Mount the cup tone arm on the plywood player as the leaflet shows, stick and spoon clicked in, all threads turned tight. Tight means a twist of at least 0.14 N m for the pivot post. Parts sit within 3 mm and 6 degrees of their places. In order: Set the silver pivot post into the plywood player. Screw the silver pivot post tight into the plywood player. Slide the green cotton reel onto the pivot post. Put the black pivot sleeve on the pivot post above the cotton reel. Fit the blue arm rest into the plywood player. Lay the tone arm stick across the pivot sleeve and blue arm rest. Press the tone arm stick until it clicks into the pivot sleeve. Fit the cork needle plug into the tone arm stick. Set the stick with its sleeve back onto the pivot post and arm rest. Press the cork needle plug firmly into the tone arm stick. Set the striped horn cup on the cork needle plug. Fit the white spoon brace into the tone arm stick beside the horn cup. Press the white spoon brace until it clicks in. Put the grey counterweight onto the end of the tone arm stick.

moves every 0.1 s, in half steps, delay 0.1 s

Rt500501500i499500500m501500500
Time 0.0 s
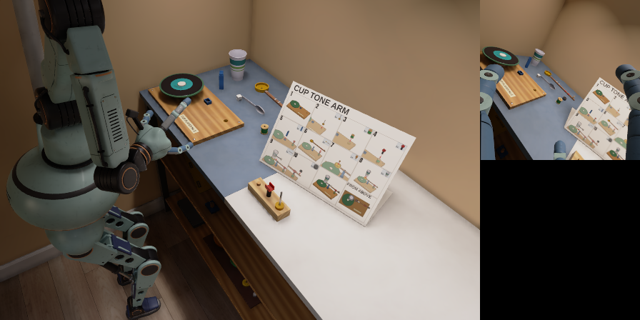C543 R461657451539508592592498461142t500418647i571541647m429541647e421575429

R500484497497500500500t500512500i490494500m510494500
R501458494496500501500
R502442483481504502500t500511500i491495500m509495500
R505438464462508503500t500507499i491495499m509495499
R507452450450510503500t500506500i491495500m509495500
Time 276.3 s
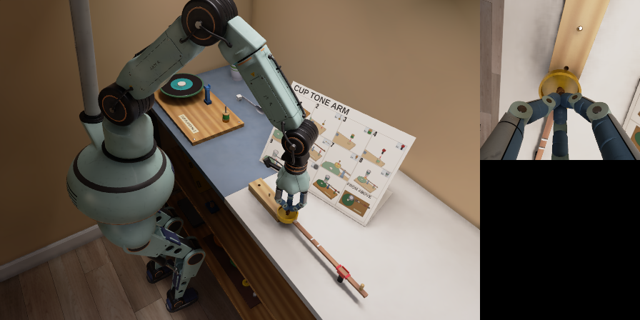C543 R543708423502600498594499533000t500493648i506504648m491505647e486586453

R500500500500472500500t500505498i495496497m504498498
R500500500500476500500t500505497m503498497
R500500500500482500500
Rt500505497i494496496m504497497
Rt500506497i493495496m505497497
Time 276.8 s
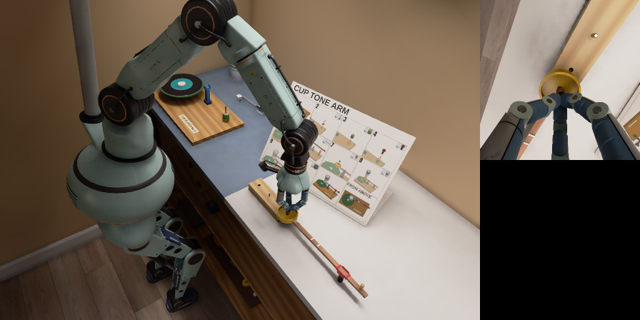C543 R543708423503600498584499554000t500494648i506504648m492505647e486586453

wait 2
R501506502t500505497
R503510500i494496496
R503510500
R500508500
R500506500
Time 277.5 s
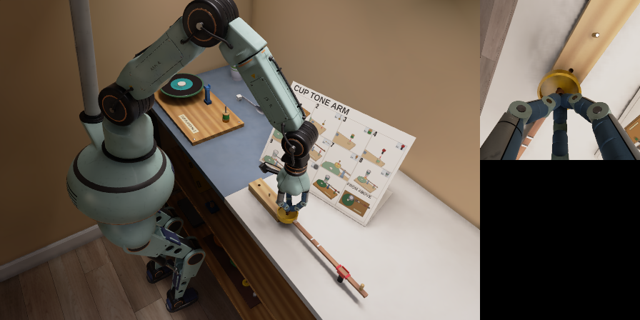C543 R543709423502600498584499555000t500494647i505505648m492505647e487586453

R500506500
R500506500t500504498
R500510500
R500512497i495497497
R500514497
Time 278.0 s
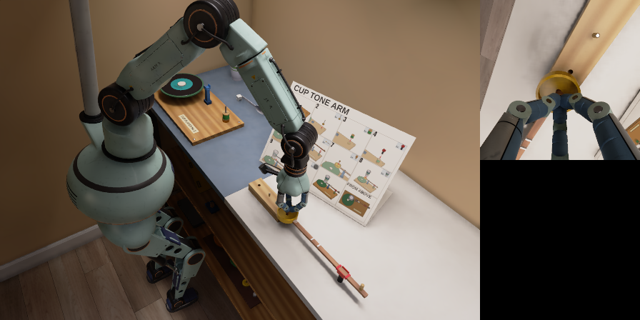C543 R543710423503600498583499555000t500493647i505504647m492504646e487587453

R500518497t500521486i475485480m525486481
R500518497t500532476i462478462m536479465
R500518500t500532476i462476460m536479464
Rt500532475i461476459m536478463
Rt500532475i461475458m535479463
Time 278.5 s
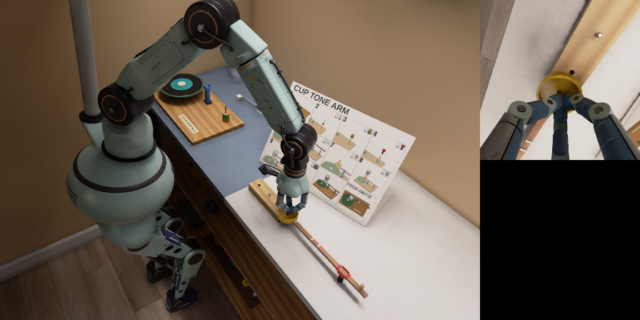C543 R543711423503600498583499555000t500496646i505506647m495504645e488587452

Rt500533474i461474457m536479462
Rt500534473i460473455m536478461
Ri460473454m537478460
Rt500535472i459473453m537478459
R499518498t500536471i459473451m538478457
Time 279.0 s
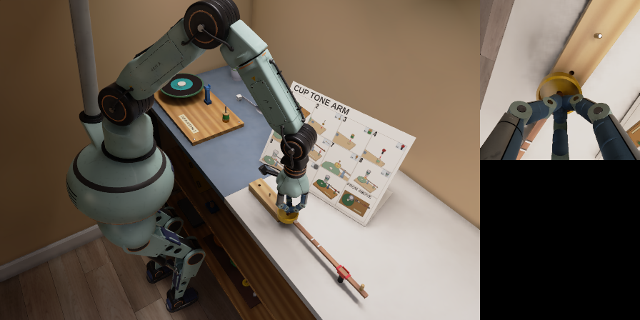C543 R543711423503600498583499555000t500496646i504506647m495504645e488587452

R499520498t500536470i459472450m538477456
R500522500t500537469i458472449m539477455
R500522500t500537468i458472447m539477453
Rt500538467i458472446m540477452
Ri457471444m540476451
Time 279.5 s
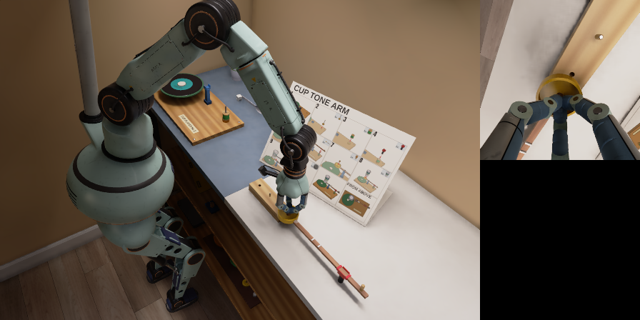C543 R543712423503600498583499555000t500496646i504506647m495504645e488588452

Rt500538466i457471443m540476450
Rt500539465i457471442m541476449
Rt500540464i457471441m541476448
Rt500540463i456471439m542476446
Rt500540462i456471438m542476445
R499510498i456470437m542475444
R499500498t500541460i456470435m542475442
R500492497i455470434m543475441
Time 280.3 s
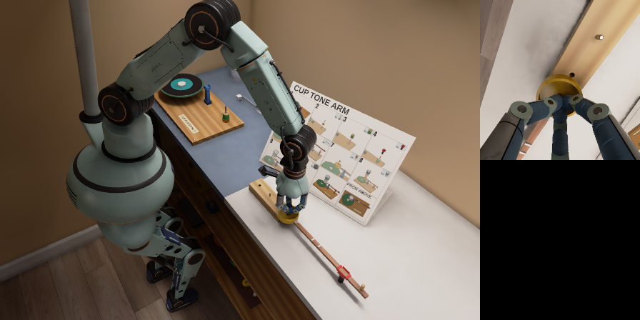C543 R543712423503600498583499555000t500496646i504506647m495503645e488588452

R502482499i457472434m543475440
R502478499t500541460
R502482499
R502490499
hold
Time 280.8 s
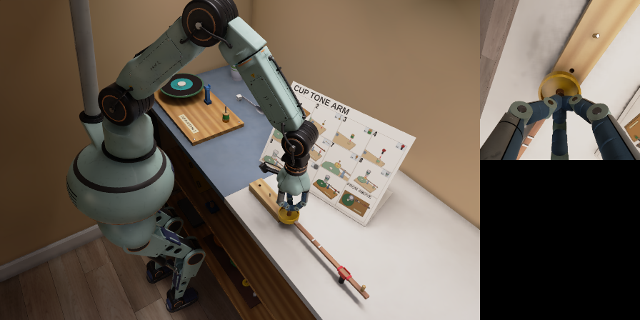C543 R543708422503600498584499555000t500496646i503505646m494503645e486586453

hold
Rt500539462i458472438m542477443
Rt500535468i461473448m539479453
Rt500530474i465475458m535481462
R500502500t500525480i470478467m530484471
R500508500498500501500t500519485i476481475m524488479
R502514499t500514490i483485484m517492487
R502516499t500507495i491490491m510497494
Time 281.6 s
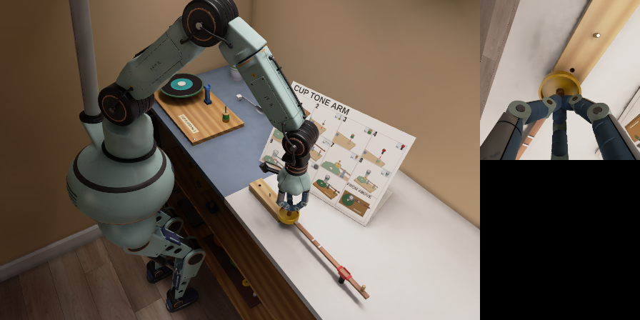C543 R543709422502600497583500555000t500495645i504505646m494503645e487586453

R502514499t500501499i500495498m501502500
R500512500t500500499i500495498m500503500
R500510500
R500510500i499496498
R500510500t500498501i503499501m498503502
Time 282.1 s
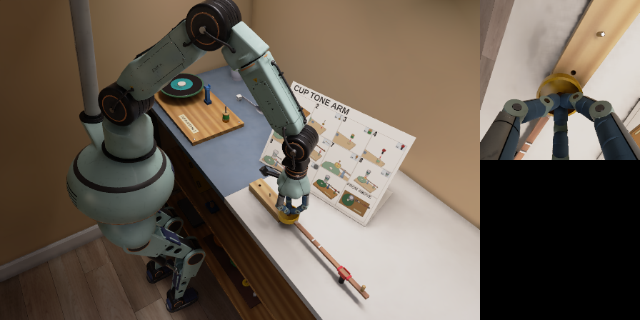C543 R544712422502600497584500555000t500492645i506503646m492506645e489588452

R499512498
R499516498
R500514497i501499501m496502501
R500518497m497501500
R500520497t500497500i500500501m498500500
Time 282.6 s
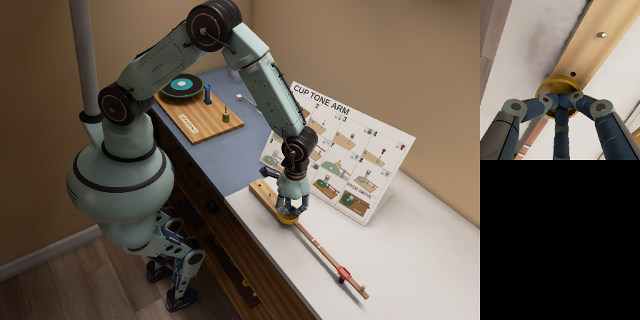C543 R544713422502600497584500555004t500491646i507503646m490509647e489589452

R502522496i501501501
R503516498t500505497i494498496m509494495
R499514498t500508496i491498495m508494496
R499514498t500509496i489498495m509494496
Rt500509496i489497494m509493495
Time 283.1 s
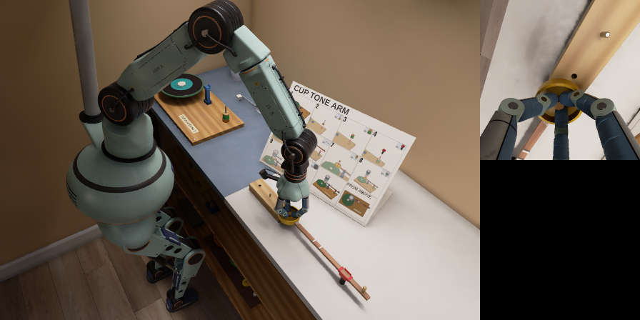C543 R544715422503600497584499555008t500488646i509502646m489509646e490590452

Rt500510496i487497494m510492495
Rt500511495i486496492m511491494
Rt500512495i485495492m513489493
Ri484494491m514488493
Rt500513494i483494490m515488492
Ri482493489m516487491
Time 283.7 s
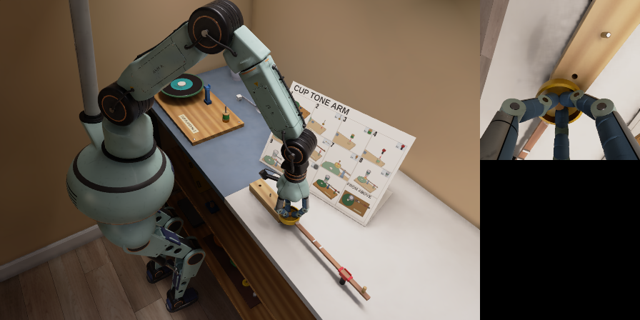C543 R544715422503600497583499555006t500490646i509503646m489509646e490590452

R500510500t500514492i481493488m516486490
R500506500t500515492i480492487m517486489
R500504500t500516491i479492486m518485488
R500502500i478491485m519485487
Rt500517490m520484486
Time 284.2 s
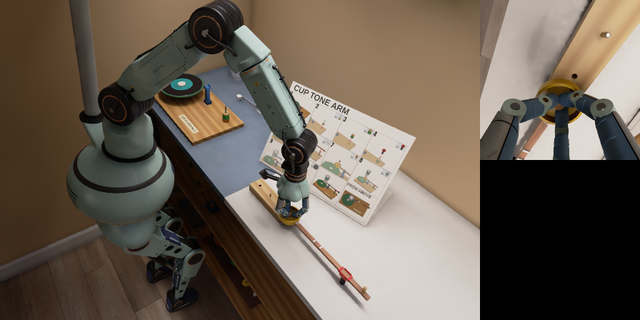C543 R544715422502600497583500555006t500490646i508502645m489509646e490590452

Rt500518490i477491484m521484486
Rt500519489i476490483m522483484
Rt500520488i475490482m523482483
Rt500515491i480492487m519486488
Rt500505498i494498497m507495497
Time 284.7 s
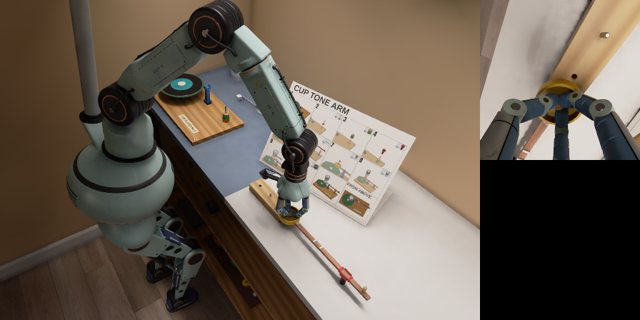C543 R544715422502600497584500555005t500491646i507501645m488509646e490590452

Rt500499500i502501501m500501500
Rt500497500i504503501m498502500
Rt500496500i505503500m496502500
hold
Rt500497500
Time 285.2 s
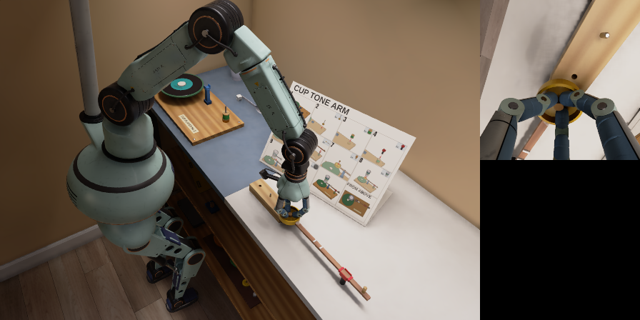C543 R544715422502600497584500555009t500488646i509502646m487511646e490590452

hold
Rm497501501
Rt500498500m496502501
Ri502501501
Rm496502501
Ri502501501m496502501
R500500500i503501501
R500496500t500501500m496502501
